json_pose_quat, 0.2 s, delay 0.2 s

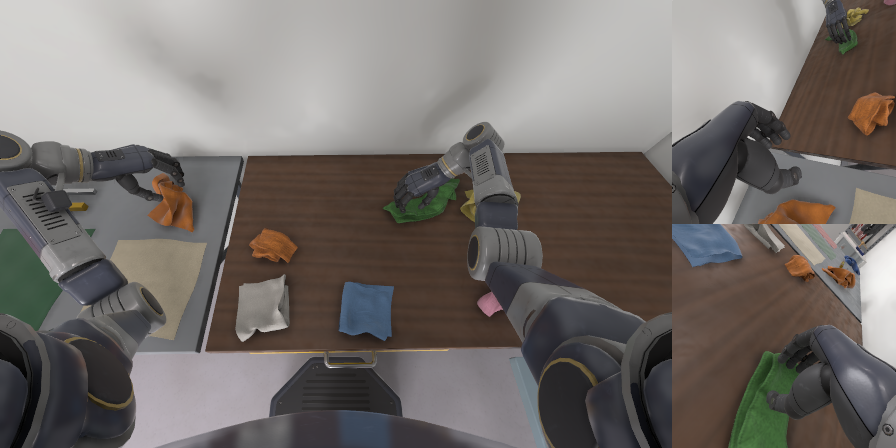R 562 -216 841, -1 7 -100, -19 98 7, 40, tips 15 19 124, 21 74 125, 4 74 125, -12 75 122, -28 77 109. L 495 371 1002, 15 -19 -97, -61 75 -25, 40, tips 15 -19 125, 21 -74 126, 4 -75 125, -12 -75 122, -28 -77 109. Base. Head 0 57. Camera 104 1 1471, 54 0 -84, 0 -100 0
{"right": {"position": [0.562, -0.216, 0.841], "rotation": [0.003, 0.094, -0.995, -0.033], "gripper": 0.040, "thumb": [0.015, 0.019, 0.124], "index": [0.021, 0.074, 0.125], "middle": [0.004, 0.074, 0.125], "ring": [-0.012, 0.075, 0.122], "little": [-0.028, 0.077, 0.109]}, "left": {"position": [0.495, 0.371, 1.002], "rotation": [0.039, -0.330, 0.936, -0.117], "gripper": 0.040, "thumb": [0.015, -0.019, 0.125], "index": [0.021, -0.074, 0.126], "middle": [0.004, -0.075, 0.125], "ring": [-0.012, -0.075, 0.122], "little": [-0.028, -0.077, 0.109]}, "base": [0.000, 0.000, 0.000], "head": [-0.001, 1.001]}

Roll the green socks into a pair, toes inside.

{"right": {"position": [0.562, -0.216, 0.827], "rotation": [0.007, 0.094, -0.995, -0.038], "little": [-0.027, 0.077, 0.109]}, "left": {"gripper": 0.039, "ring": [-0.012, -0.076, 0.122], "little": [-0.028, -0.078, 0.109]}}
